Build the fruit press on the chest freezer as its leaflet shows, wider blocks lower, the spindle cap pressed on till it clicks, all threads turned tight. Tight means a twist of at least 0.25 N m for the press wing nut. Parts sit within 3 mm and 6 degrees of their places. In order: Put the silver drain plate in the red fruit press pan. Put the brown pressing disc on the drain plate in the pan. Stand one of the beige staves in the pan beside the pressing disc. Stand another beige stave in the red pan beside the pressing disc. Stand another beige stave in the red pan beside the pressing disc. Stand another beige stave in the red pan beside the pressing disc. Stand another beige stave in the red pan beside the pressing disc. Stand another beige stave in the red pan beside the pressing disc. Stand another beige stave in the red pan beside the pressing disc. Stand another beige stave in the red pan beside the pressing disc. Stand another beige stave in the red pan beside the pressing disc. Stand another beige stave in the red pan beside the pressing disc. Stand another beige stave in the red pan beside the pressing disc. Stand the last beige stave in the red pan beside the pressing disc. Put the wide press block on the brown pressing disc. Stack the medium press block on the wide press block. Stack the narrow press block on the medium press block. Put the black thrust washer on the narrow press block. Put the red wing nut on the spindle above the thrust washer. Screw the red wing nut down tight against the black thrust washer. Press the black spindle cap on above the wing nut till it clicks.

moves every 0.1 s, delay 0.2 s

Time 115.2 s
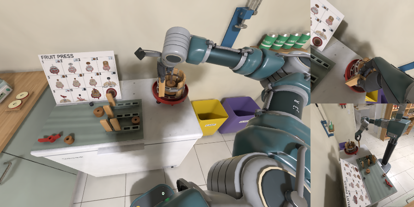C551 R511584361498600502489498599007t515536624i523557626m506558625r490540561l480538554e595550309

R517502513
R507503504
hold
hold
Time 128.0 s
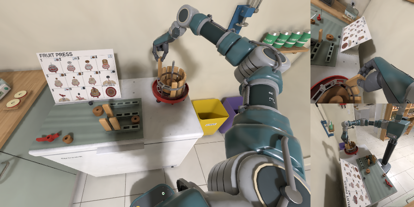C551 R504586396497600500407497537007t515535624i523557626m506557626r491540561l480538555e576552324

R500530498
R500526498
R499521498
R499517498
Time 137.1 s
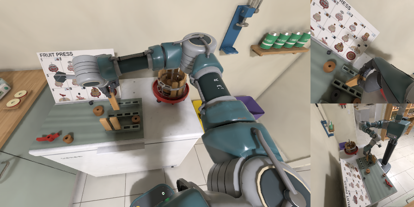C551 R451597346499600500494500600007t515535624i523556626m506557625r490540561l480538555e536545335

R556480520501516500500e546494493
R556480521501517500500e544495491
R556481521501516500500e543497488
R557482521501516500500e542499486
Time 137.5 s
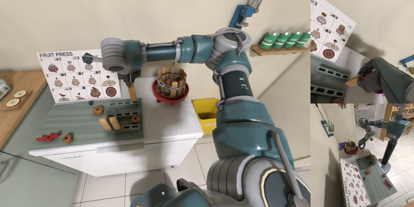C551 R475589356498600502517499599007t515535624i523556626m506557625r490540561l480538555e555542332

R558482521501515500500e541499484
R556483520501513500500
R552486519500509500500
R545489516500505500500
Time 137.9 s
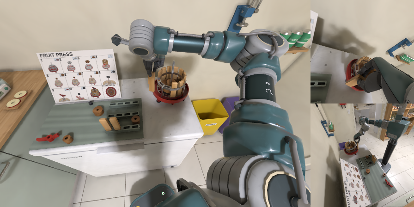C551 R499582366498600503538498593007t515535624i523556626m506557625r490540561l480538555e573542325

R531496511
R517503506501501499500
R506504502
hold
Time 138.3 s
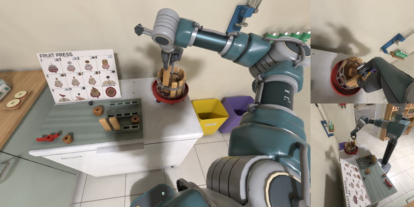C551 R513580372498600504542498591007t515535624i523556626m506557625r490540561l480538555e582544320

hold
hold
hold
hold
hold
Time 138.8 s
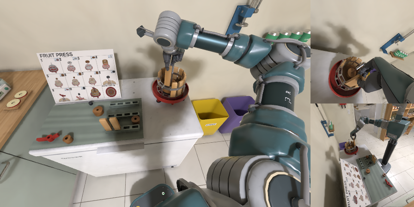C551 R514580372498600504542497591007t515535624i523556626m506557625r490540561l480538555e582544320

R500500498
R500502498
R500504498
R499505498
R499507499
R499510499
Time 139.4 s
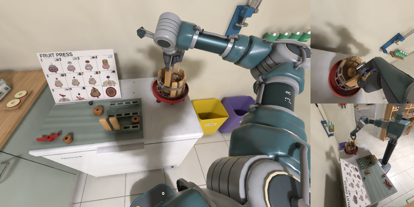C551 R514582372498600504542497591007t515535624i523556626m506557625r490540561l480538555e583545320

R500516498
R500522498e502504499
R500527498
R499529498
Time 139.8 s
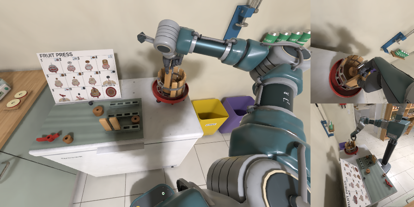C551 R514588372498600504542497591007t515535624i523556626m506557625r490540561l480538555e583547320

R499527498
R500522499
R500517499
R500513499
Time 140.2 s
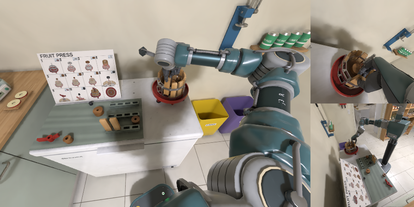C551 R514600372498600504542497591007t515535624i523556626m506557625r490540561l480538555e583551320

R499508498
hold
hold
hold
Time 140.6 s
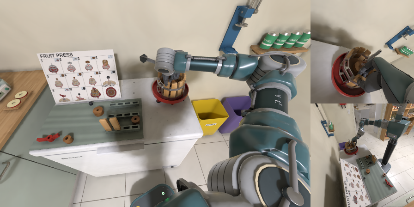C551 R514605372498600504542497591007t515535624i523556626m506557625r490540561l480538555e583552320

hold
hold
R500498499
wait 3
Rt501509497i499495498m500496498l500500499
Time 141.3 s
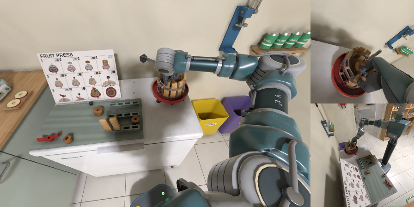C551 R514605372498600504542497591007t515535624i523556626m506557625r490540561l480538555e583552320

Rt500501500i500499500m500499500l500500499
Rt500499500i500501500m500501500l500500501
R499500499t500499500i500502500m500502500l500500501
Rt500499500i500503500m500502500
Rt500498500i500503500m500503500
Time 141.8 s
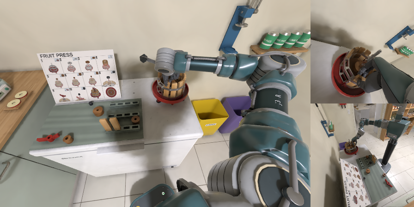C551 R514605372498600504542497591010t514532625i524558626m506558625r490540561l479538555e583552320

R500499498t500492500i500510500m500508500r500500502l500500501
Rm500508500l500501503
Rt501495500r500500502
Rr500500502l500501503
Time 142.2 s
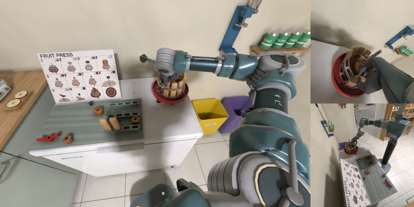C551 R514605372498600504542497591024t514526625i524566626m506565625r490540563l479538556e583552320

Rm501501500r500500502
Rr500500502
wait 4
R499493498
R499481498
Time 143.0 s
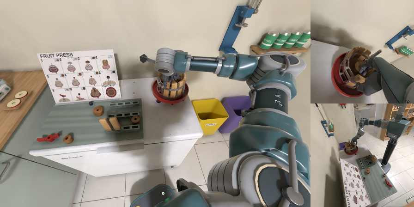C551 R514605372498600504542497591028t515525625i524569626m507568625r490540566l478539559e583552320

R496470496
R489465491500499500500e495487502
R477468481500496500500e488485506
R462474470500493499500e480487512
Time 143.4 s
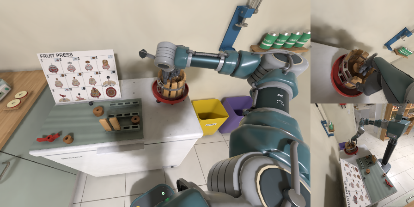C551 R513596371498600504542497591028t515525625i524569626m507568625r490540566l478539559e582548320

R452483463499490499500e472488516
R448492459498487499500e468491516
R448497459499486500500e465493515
R448501459499485500500e462495515
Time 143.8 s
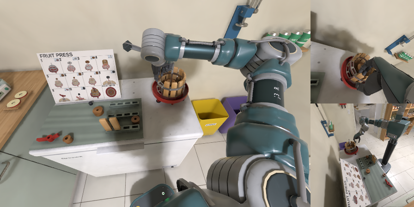C551 R497587359499600503531498595028t515525625i524569626m507568625r490540566l478539559e571543327

R448505459499485500500e458496514
R448509459499485499500e455498512
R449514459499485499500e452502510
R450518460498486500500e451506508
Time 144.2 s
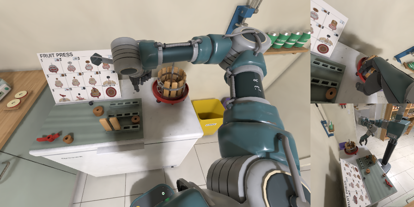C551 R475588341499600502509499600028t515525625i524569626m507568625r490540566l478539559e552540333

R455525464499489500500e452510505
R462534469499492500500e456516502
R473535478e468519501
R486529488500498501500e483517501
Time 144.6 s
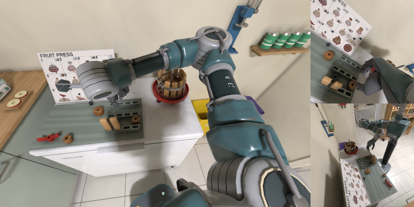C551 R455597325500600500491500600028t515525625i524569626m507568625r490540566l478539559e531544335

R496520495e496511501
R500509498
hold
hold
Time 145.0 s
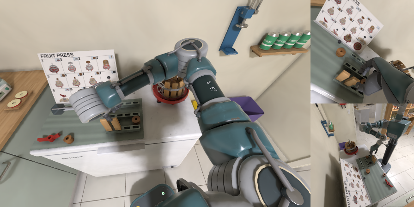C551 R450608321500600499488501599028t515525625i524569626m507568625r490540566l478539559e526549335

hold
R499508498t500506500i500493500m500495500
R499516498
R499518499i500493499m500494500
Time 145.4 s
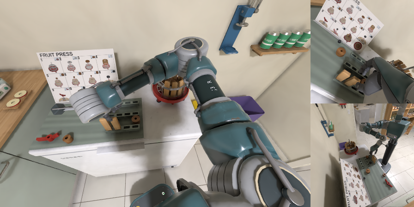C551 R450608321499600499488501599028t515525625i524568626m507568625r490540566l478539559e526549335

R500515499t500505500i500493499m500494500
R500509498t500504500i500494500m500494500
Rt500505500i500495500m500494500
Rt500501500i500498500m500494500
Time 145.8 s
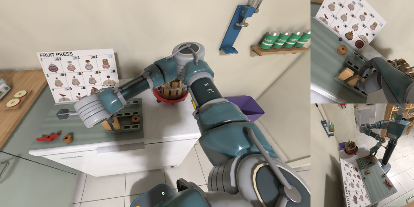C551 R450615321499600499488501599012t515532625i524559625m507560626r490540566l478539559e525553335

Rt500504499i500497499m500498499
Rt501511496i499495498m499496497r500500498l500500499
Rt501518494i498492497m499495496r500500497l501500497
Rt501519494i498491497m499492496
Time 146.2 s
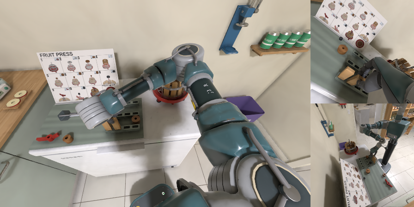C551 R450615321499600499488501599009t515533625i524557626m507557626r490540566l478539559e525553335

Rt502517494r500500497l501501497
Rl501499498
Rl501499498
hold
hold
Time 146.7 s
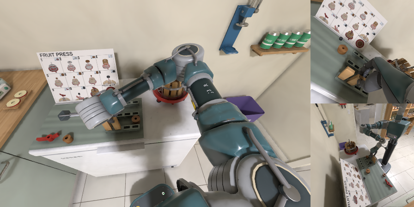C551 R450615321499600499488501599007t515535624i524556626m506557625r490540561l480538555e525553335

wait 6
R499485499
R499471499
R499466498e503480499
R500471498e502482499
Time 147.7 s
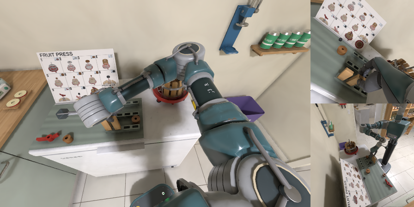C551 R450609321499600499488501599007t515535624i524556626m506557625r490540561l480538555e526551335

R500482498
hold
hold
R499500499
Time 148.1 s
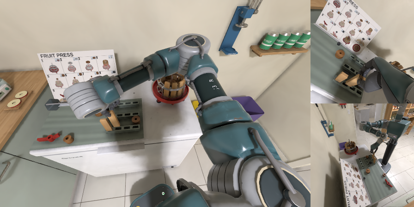C551 R450603321499600499488501599007t515535624i524556626m506557625r490540561l480538555e526547335

hold
hold
R508495509500499500500
R518490521500495500500
R530485534500484500500
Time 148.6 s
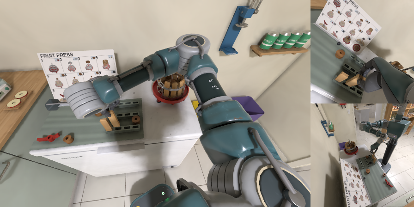C551 R450602321499600499488501599007t515535624i524556626m506557625r490540561l480538555e528546335

R536482542500474501500
R538481544500467501500
R535482542501464501500
R531484538501464501500
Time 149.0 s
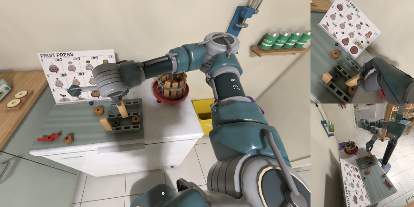C551 R463596337499600499461501592007t515535624i524556626m506557625r490540561l480538555e559546332

R529485535500466501500
R528486534500467501500
R528486534500468502500
R529486534500468501500
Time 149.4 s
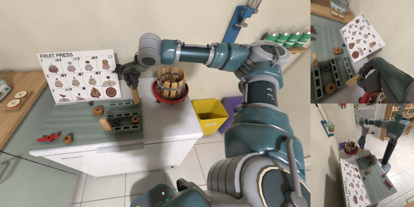C551 R476589354499600498421500561007t515535624i524556626m506557625r490540561l480538555e578548323

R531485537500467501500
R533484540500467501500
R534485541500472501500
R534487540500479500500
